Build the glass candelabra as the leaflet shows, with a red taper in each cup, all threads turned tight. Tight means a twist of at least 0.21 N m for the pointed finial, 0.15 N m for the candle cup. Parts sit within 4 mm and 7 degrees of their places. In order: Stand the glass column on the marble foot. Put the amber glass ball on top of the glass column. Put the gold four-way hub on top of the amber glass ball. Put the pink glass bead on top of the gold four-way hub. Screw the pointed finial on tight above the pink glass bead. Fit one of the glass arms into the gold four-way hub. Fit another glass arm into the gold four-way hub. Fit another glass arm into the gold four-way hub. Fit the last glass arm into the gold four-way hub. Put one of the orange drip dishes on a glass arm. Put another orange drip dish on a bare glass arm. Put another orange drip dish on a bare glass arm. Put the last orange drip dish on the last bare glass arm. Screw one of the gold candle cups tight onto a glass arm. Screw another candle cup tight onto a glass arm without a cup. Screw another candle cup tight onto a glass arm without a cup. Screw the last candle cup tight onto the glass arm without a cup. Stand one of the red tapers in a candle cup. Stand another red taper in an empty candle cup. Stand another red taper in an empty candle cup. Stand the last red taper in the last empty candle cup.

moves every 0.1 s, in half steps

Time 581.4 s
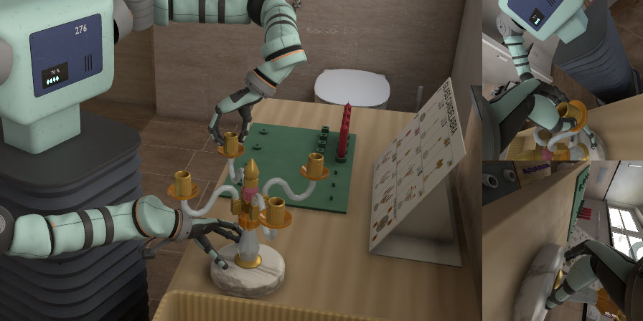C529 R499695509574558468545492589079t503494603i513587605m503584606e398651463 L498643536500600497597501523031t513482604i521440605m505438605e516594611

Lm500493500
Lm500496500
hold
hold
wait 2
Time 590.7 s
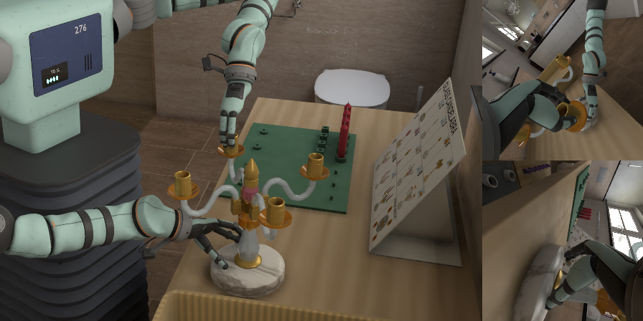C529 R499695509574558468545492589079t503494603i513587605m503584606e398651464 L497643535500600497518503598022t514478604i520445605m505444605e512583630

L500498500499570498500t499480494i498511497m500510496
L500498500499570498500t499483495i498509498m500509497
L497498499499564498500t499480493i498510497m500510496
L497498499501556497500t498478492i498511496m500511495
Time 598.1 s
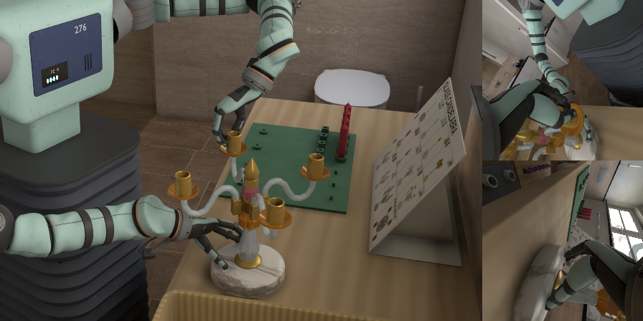C529 R499695509575558468545492589079t503494603i513587605m503584606e398651463 L497643536499600496583503555006t521470602i519455602m504447605e515590619

Lt496480492i499506498m500515494
hold
Lt494487494i499506498m500514494
L501498497500500500500t494487494
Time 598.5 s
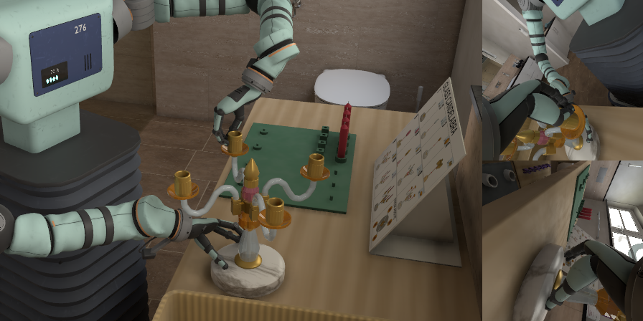C529 R499695509575558468545492589079t503494603i513587605m503584606e398651464 L497643536499600495584504555000t522464601i519456603m505450605e515590619

Lt494486494
Li499507498
Lm499514494
L499498498500500500500t495485493m499514493
hold
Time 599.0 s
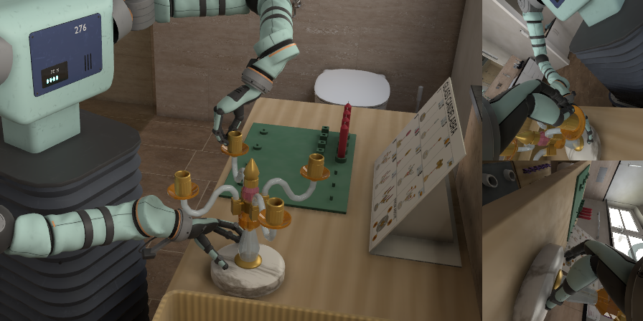C529 R499695509574558468545492589079t503494603i513587605m503584606e398651464 L496643536498600494584505554000t521464601i519457603m506451605e515590620

hold
Lt495485493
L499498498500500500500
Lt495485492
Lm498512494
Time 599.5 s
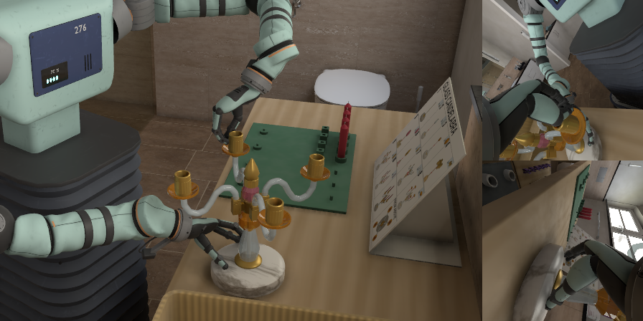C529 R499695509574558468545492589079t503494603i513587605m503584606e398651464 L496643536497600493584506554000t520461600i519455604m506456603e515591621

hold
hold
Lt497490494
Lt497492495i499507497m502508496
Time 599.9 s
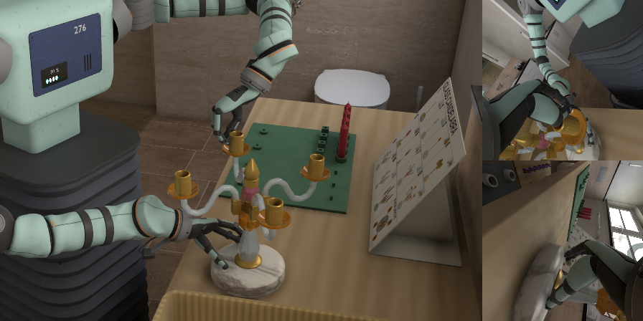C529 R499695509574558467545492589078t503494603i513587605m503584606e398651464 L495643536497600493584506554000t519460599i519454604m502457603e515591620

Lt496503499i500498500m503500499
Lt494521504i501484502m502487502
Lt494530504i502478502m500480502
Lt493531505i501481501m501480502
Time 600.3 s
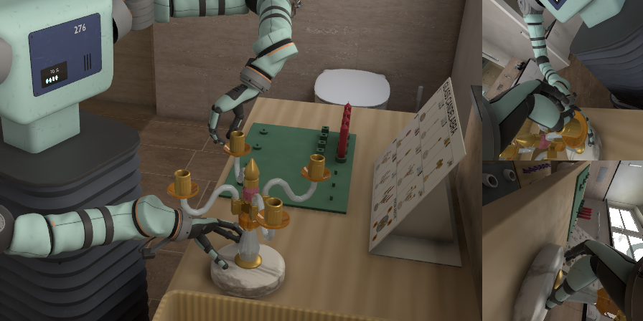C529 R499695509574558467545492589078t503494603i513587605m503584606e398651464 L495643536498600493584505554024t518476602i520437606m504442605e515590620

Lt492527503i500490500
R499512498 Lt492517500i499497499
Lt498503500i499500500
R498510496 Lt501495500i500501500
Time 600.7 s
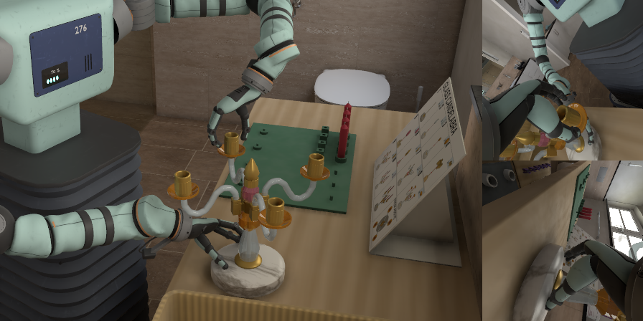C529 R499695509574558467545492589079t503494603i513587605m503584606e398651464 L496643536498600493584505554050t511495604i520432606m505434605e515591620

Lt502493501i500501500
Lt501495501
hold
Lt500498500i500501499
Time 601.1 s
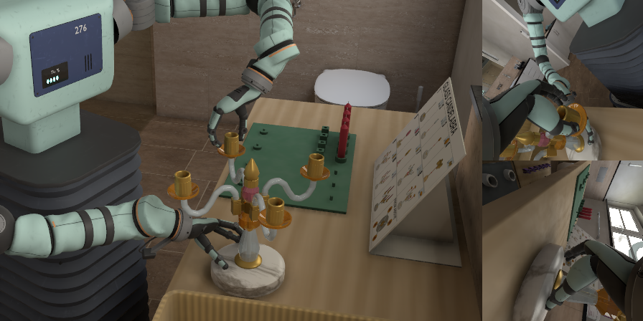C529 R499695509574558467545492589079t503494603i513587605m503584606e398651464 L496643536498600494584505554043t512489605i520433606m505434605e515591620

L502498499504496498500t500499500i500500499m500499500
L511498495506482495500
L515498490509464495500i500499500m500499500
L510498493504440498500
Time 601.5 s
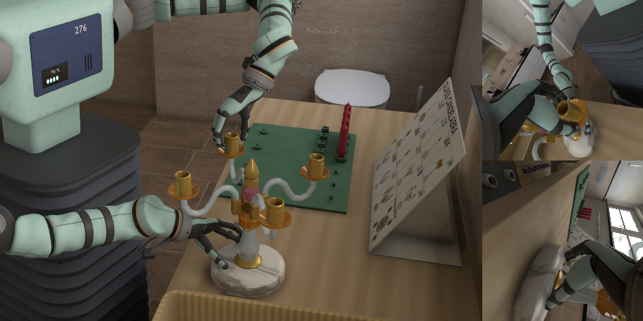C529 R499695509574558468545492589079t503494603i513587605m503584606e398651464 L499643535501600498571500570043t512489605i520433605m505433605e515588621

L504498498500422500500t500496500i500504500m500504500
L498498501498416501500t500495500i500505500m500505500
L497498499498420501500t500495500m500505500
L499496498496434502500t500495500i500504500m500505500
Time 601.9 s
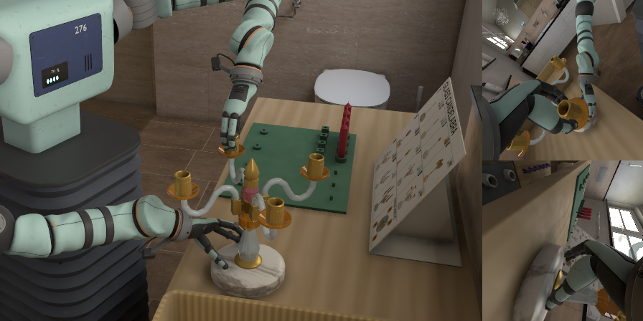C529 R499695509574558468545492589079t503494603i513587605m503584606e398651464 L499643535502600499519501598034t512484605i520437605m505438605e512581627

L499496498498454501500t500496500i500504500m500505500
L497498499500476500500t500496500i500504500m500505500e498488496
Lt500496500i500504500m500505500
L499498498500500500500t501500500i500504500m500505500
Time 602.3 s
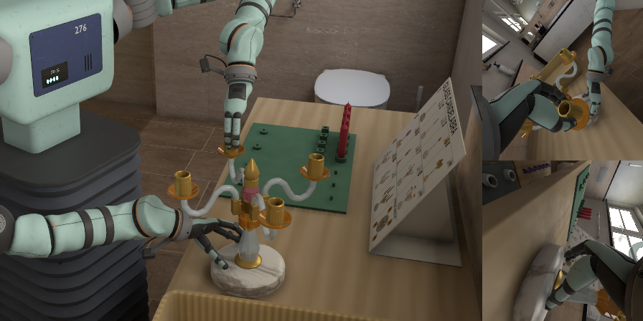C529 R499695509574558468545492589079t503494603i513587605m503584606e398651464 L499643535502600498503502600025t512481605i520441605m505444605e512579628

Li500499500m500505500
L499498498500502500500i500499500m500505500
L500498500500506500500t500497500i500501500m500501500
L500498500500514500500t501488498i500505499m500504498
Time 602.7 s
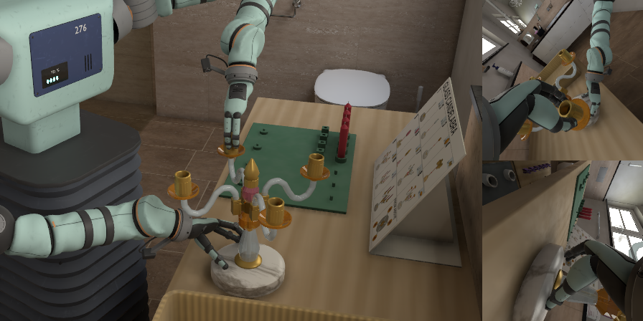C529 R499695509574558467545492589079t503494603i513587605m503584606e398651464 L499643535501600498507502600024t513481605i520442605m505447606e512579628

L500498500500524500500t501485497i499507499m500505497
L497498499500536500500t501485496i499507498m500507497
L497498499500546500500t501484495i499509497m500507496
L500498500502548499500t500483494i499511497m500508496
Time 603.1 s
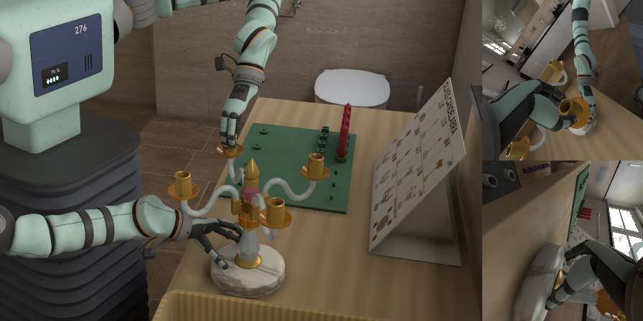C529 R499695509574558468545492589079t503494603i513587605m503584606e398651464 L499643535501600498535502594020t515477604i520441605m505448605e512581627

L498498501502548499500
L496498502500544500500t497481494i499514497m500509496
L496498505499538498500t501481493i498516495m499509496
L496498505501534497500t502481493i498518495
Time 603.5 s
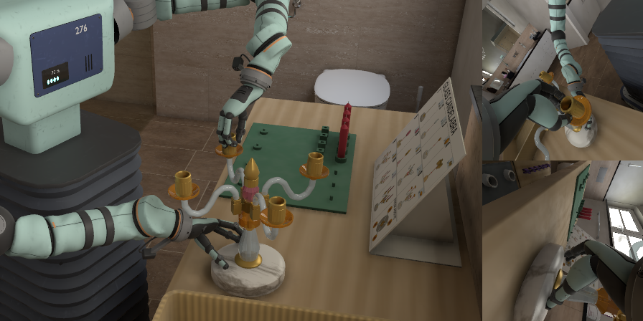C529 R499695509574559468545492589078t503495603i513587604m503584606e398651464 L499643534501600497562501579010t510470602i519441605m505455602e514585624

R498508496 L496498505502528499500t504485494i498519494m500504498
L496498506502522499500t505484494i499522493m500503500
L496498509502514499500m500501501
L495498507502508499500t504485495i499520494m500503499
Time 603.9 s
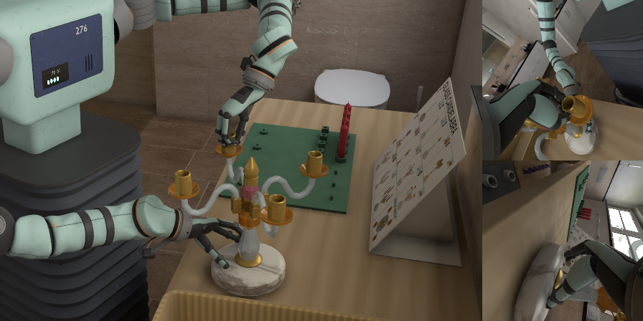C529 R499694509574559468544492589078t502496604i514588604m503584606e398651463 L499643534501600498572501570003t510466601i520444605m505458602e514587621

Lt505482493i498517495m500505498
Li498516495
Lt505483493i498517495m499506498
Li498518494
L497498508t505483492i497519494m499507497
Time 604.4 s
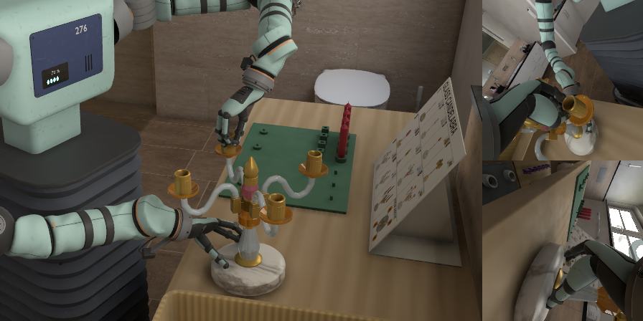C529 R499694509574559468545492589078t502496604i514588604m503584606e398651463 L499643534501600498572501569001t510465602i520443606m504459602e514587621

hold
hold
L499498503500500500500
hold
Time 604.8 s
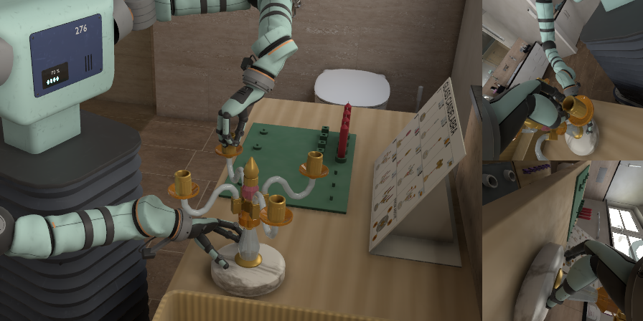C529 R499695509574559468545492589078t503495604i514588604m503584606e398651463 L499643533501600497572501569001t509465602i519444606m503459602e514587621

hold
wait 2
Lt506485494i499517495m501505497
Lt504500500i500505498m502492501
Lt504520503i501490500m500476504
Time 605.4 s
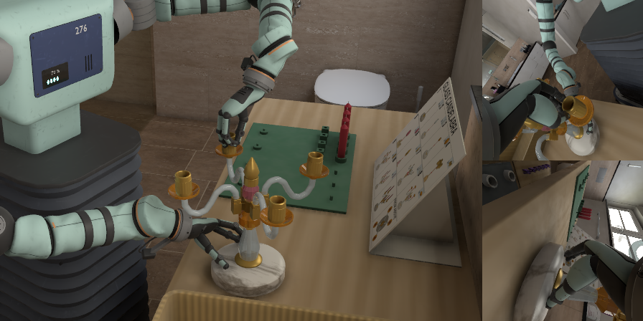C529 R499695509574559468544492589078t503495604i514588604m503584606e398651463 L499643533501600497572501569005t509466602i519443606m505455603e515587620

Lt504528502i501485499m501472503
Lt505529502i501485499m500478501
R499510498 Lt502516500m501489499
Lt500505500i500497500
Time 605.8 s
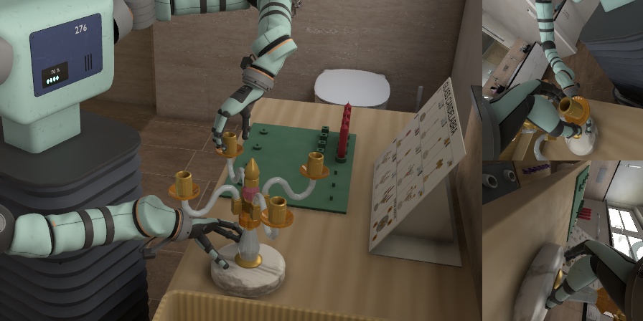C529 R499695509575558468544492589078t503495604i514587604m503584606e398651463 L499643535501600497572501569054t513495604i520427605m505429605e514587621

hold
Li500501500m500499500
Lt500499500
hold
R498512496
R498510496
R498510496
hold
L496498502
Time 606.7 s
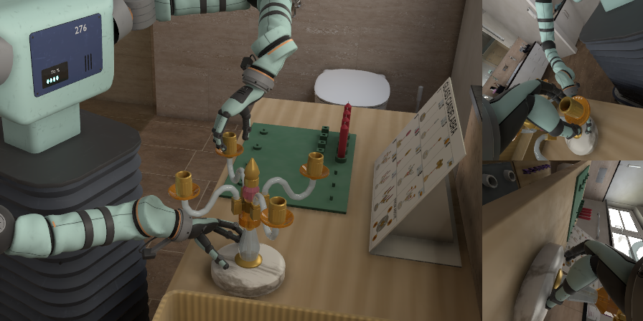C529 R499695509575558468544492589078t503495604i514587604m503584606e398651463 L499643534501600498572501569053t513494604i520428605m505428605e514587621

L492498506
L488498508
L488498506499500498500
L493498504
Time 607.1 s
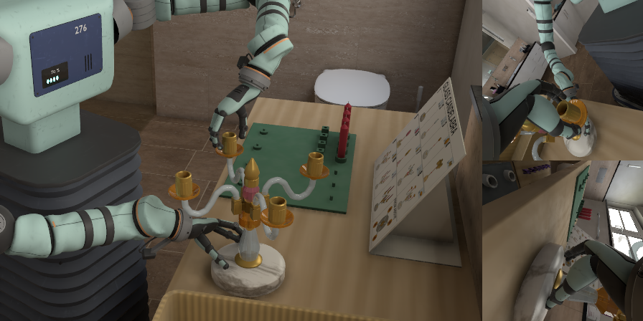C529 R499695509575558468544492589078t503495604i514587604m503584606e398651463 L497643536502600497572501569053t513494604i520428605m505428605e514587622

L496498502
hold
hold
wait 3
L498498496500486500500t500495500i500505500m500505500
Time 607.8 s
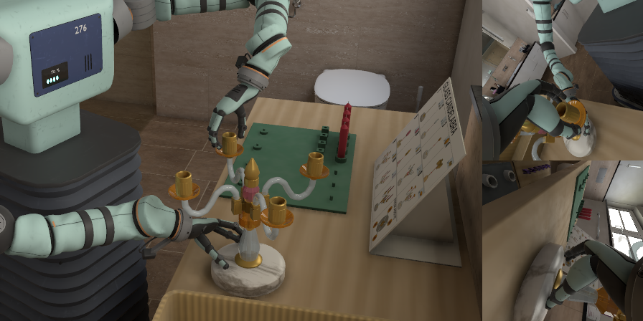C529 R499695509575558468544492589078t503495604i514587604m503584606e398651463 L496643536502600497571500570053t513494604i520428605m505428605e514587623

L500498496498470501500t500493500i500504500m500503500
L499496498498454501500t500498500i500502500m500502500
L499498498498442501500t500497500i500502500m500502500
L499498498498436501500t500489499i499506500m500506499
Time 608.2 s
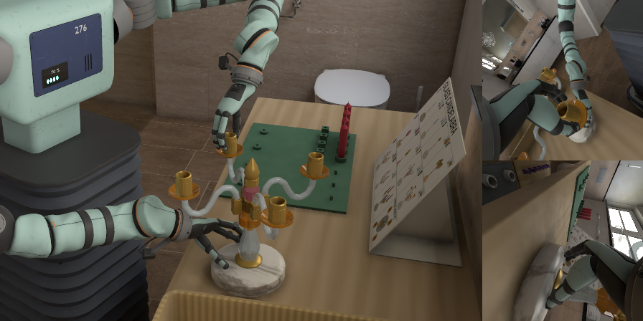C529 R499695509575558468544492589078t503495604i514587604m503584606e398651463 L497643535503600497540501592044t513489604i520432605m505432605e513583627

L499498498499438503500t500496500i500505500m500505500
L497498499499448503500t500496500i500505500m500505500
L497498499498460501500t500497500i500505500m500504500
L499496498498478501500i500505500m500504500
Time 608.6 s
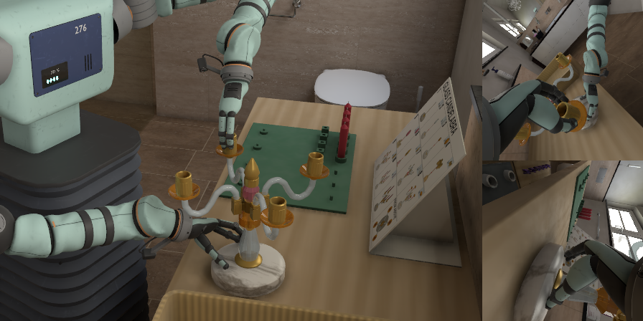C529 R499695509575558468544492589078t503495604i514587604m503584606e398651463 L496643535502600497506503600031t513482604i520439605m505438605e512579628

Lt500497500i500505500m500504500
Lt500497500i500505500m500504500
Lt500496500i500505500m500504500
L500498500500502500500t500501500i500503500m500502500
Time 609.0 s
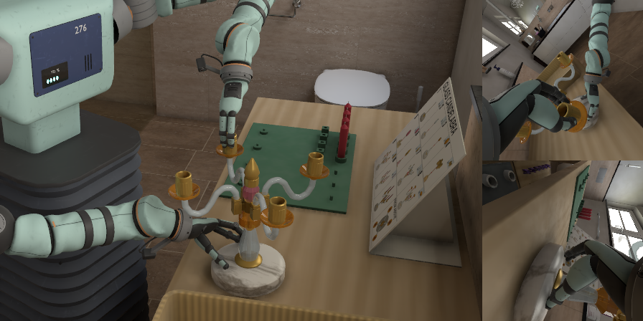C529 R499695509575558468544492589078t503495604i514587604m503584606e398651463 L496643535502600497505503600025t513480605i520444606m505442605e512579629

L500498500500504500500t500490498i500504499m500504499e499496498
L500498500499512498500t501480494i499509497m500508497e498490496
L499498498501522497500t502473490i498512495m499511495
L500500500502534499500t502475491i498512496
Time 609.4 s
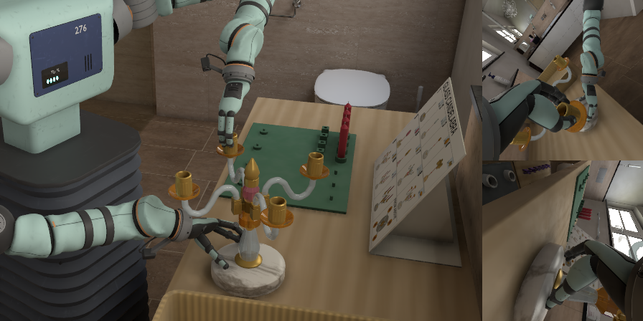C529 R499695509575558468544492589078t503495604i514587604m503584606e398651463 L496643536503600497518503598021t514478604i520445605m505443604e511578628

L499498498502542499500t502474491i498513496m499512496
L499498498502542499500t500475491m500512496
L497498499502540499500
L497498499500534500500
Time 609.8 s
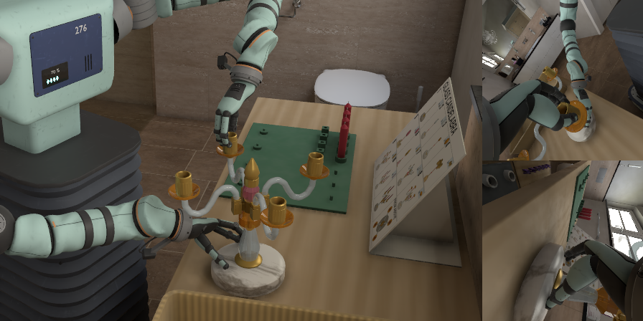C529 R499695509575558468544492589078t503495604i514587604m503584606e398651463 L496643536502600497546502589019t519477604i520445605m504444605e512580626

L497498499500528500500t495476491
L497498499500522500500
L499498498500516500500t492476491
L499498498500510500500
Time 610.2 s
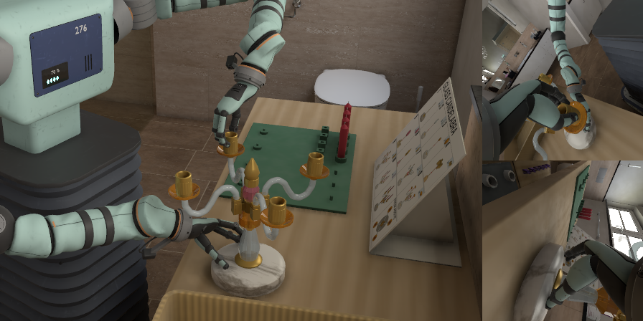C529 R499695509575558468544492589078t503495604i514587604m503584606e398651463 L496643536502600497559502581018t518476604i519447605m504444605e513583625

hold
Lt494476490i499508497m501512495
hold
hold
L499498498t493476491i499506498
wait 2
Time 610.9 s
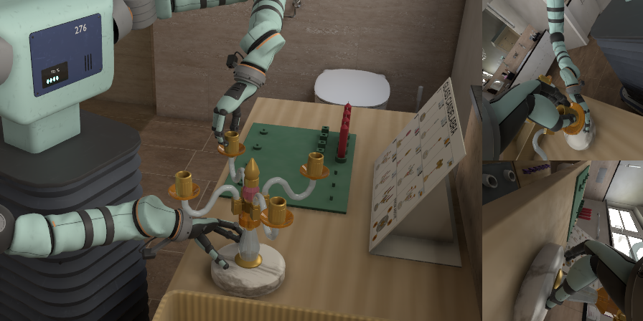C529 R499695509575558468544492589078t503495604i514587604m503584606e398651463 L496642536502600497559502580017t514476604i519450604m505443605e513583625

hold
Lt497480493i499504499m500512496
Lt498491498i500502500m500505499
Lt500501500i500499500m500500499
Lt500501500m500499500
Lt499501500i500498500m500498500
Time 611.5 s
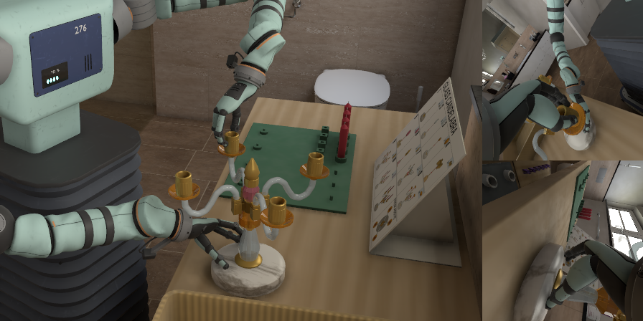C529 R499695509575558468544492589078t503495604i514587604m503584606e398651463 L496642536502600497560502580021t516479604i520449604m505442605e513583625

Lt499501500i500497500m500497500
Lt499504499i500494500m500495500
Lt498509500i500488501m500491500
Lt497510499i500489501m500494500
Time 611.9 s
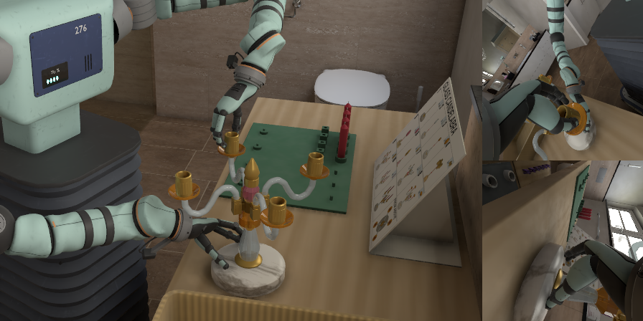C529 R499695509575558468544492589078t503495604i514587604m503584606e398651463 L496643536502600497560502580035t515485604i520440605m505435605e513583625

Lt497507500i500492501
Lt498502500i500496500
Lt499499500
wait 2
L504500498500486500500i500498500m500499500
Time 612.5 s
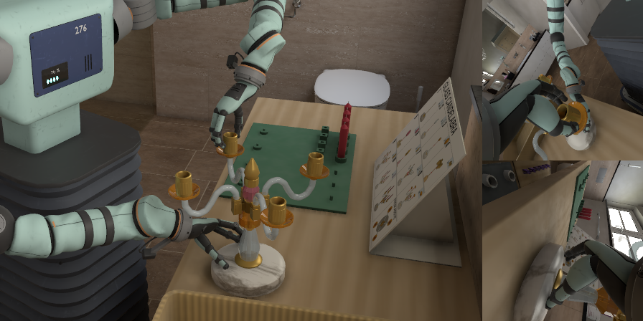C529 R499695509575558468544492589078t503495604i514587604m503584606e398651463 L496643536502600497559502580042t512489604i520434605m505433605e513583625

L507502496499470503500
L505502497499448503500
L502500499501428502500
L498498501499420503500
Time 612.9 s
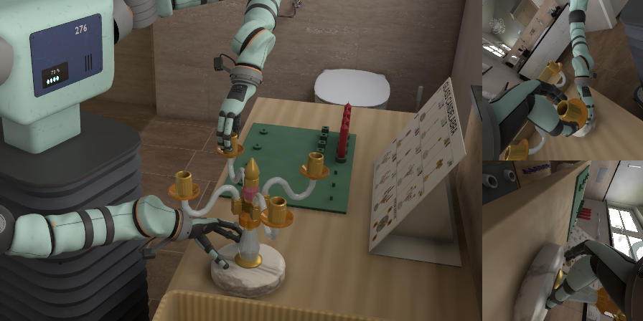C529 R499695509575558468544492589078t503495604i514587604m503584606e398651463 L498643535501600497525502597043t512488604i520433605m505433605e512578627

L496496500499418503500t500497500i500503500m500503500
L497496499499418503500t500495500i500505500m500505500
L501496497496420502500
L501498497498432501500t500496500i500505500m500505500
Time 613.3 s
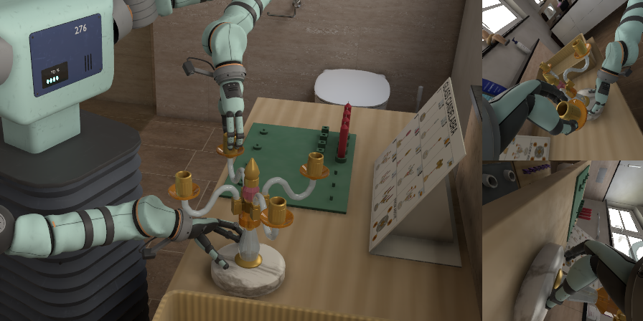C529 R499695509575558468544492589078t503495604i514587604m503584606e398651463 L497643536500600497465503594036t512485604i520437605m505437605e512578626

L501498497499450498500t500497500i500504500m500505500
L499498498499472498500t500497500i500504500m500505500
L500498500500492500500t500497500i500504500m500505500
L500498500t500497500i500504500m500505500
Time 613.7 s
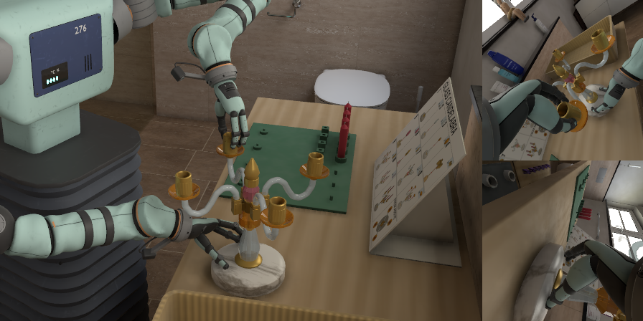C529 R499695509575558468544492589078t503495604i514587604m503584606e398651463 L497643535501600496444504583027t512482604i520441605m505442605e513578622

Lt500501500i500504500m500505500
Li500504500m501500500
L498498501500504500500t501494499i500501500m500502499
L498498501500512500500t501483496i499506498m500507497
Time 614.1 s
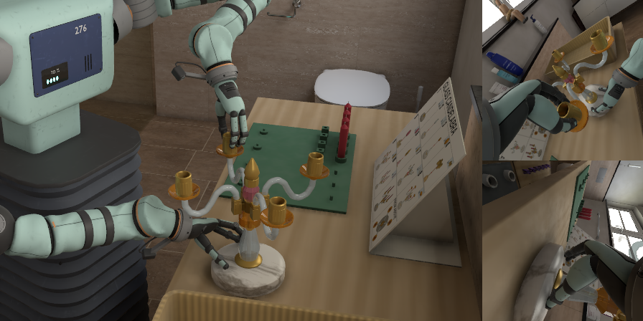C529 R499695509575558468544492589078t503495604i514587604m503584606e398651463 L497643535501600496446504584025t513481604i520443605m505444605e513578622

L500498500502520499500t502476493i499510496m499511495
L500498500502532499500t501483495i499509497m500509496
L500498500499542498500t500483496i499510498m500510497
L500498500499542498500t499480494i498511497m500510496
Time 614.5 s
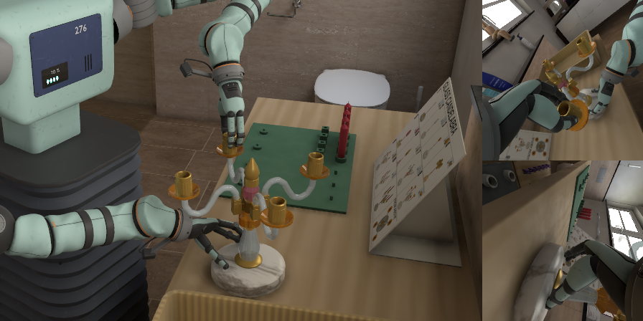C529 R499695509575558468544492589078t503495604i514587604m503584606e398651463 L497643535501600496469504595022t517479604i520444605m505446605e512578626

L497498499502538499500t497477493i498512496m500511496
L499498498502532499500t495475491i498514495m500512495
L499498498500528500500
L497498499500522500500t492476491
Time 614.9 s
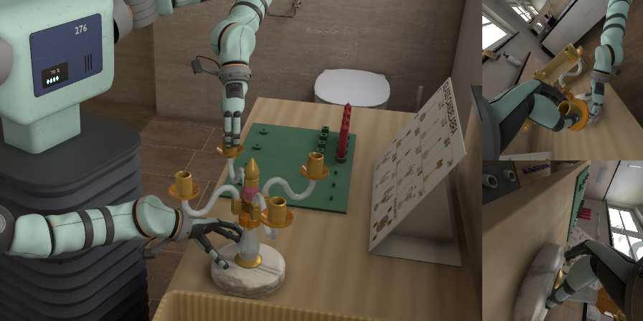C529 R499695509575558468544492589078t503495604i514587604m503584606e398651463 L497643535501600497491504600021t519479604i519444605m505446605e511577628

L498498501500516500500e498492501
L498498501500510500500
L497498499t491476491
hold
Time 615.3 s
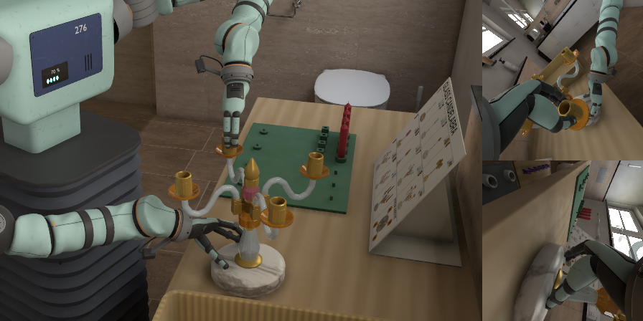C529 R499695509575558468544492589078t503495604i514587604m503584606e398651464 L498643535501600496497504600021t513479604i519443605m505447605e511576628

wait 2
Lt498488497i500507498m500505498
Lt501500500i500501500m500501500
Lt500501500i500499500m500499500
Lt500501500i500499500m500498500
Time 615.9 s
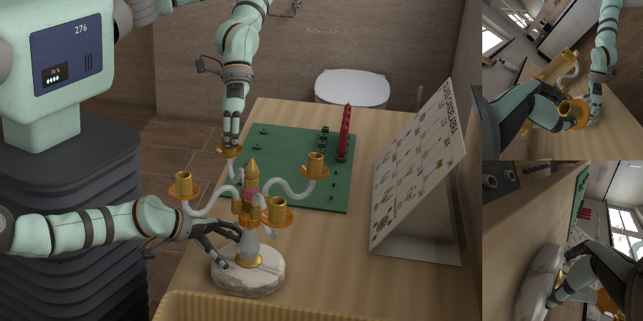C529 R499695509575558468544492589078t503495604i514587604m503584606e398651463 L498643535501600496497504600025t513481604i520442605m505445605e511576628

Lt499501500i500498500m500498500
Lt500502500i500497500m500497500
Lt500508500i500491500m500489500
Lt500507500i500492500m500488500
Li500496500m500493500
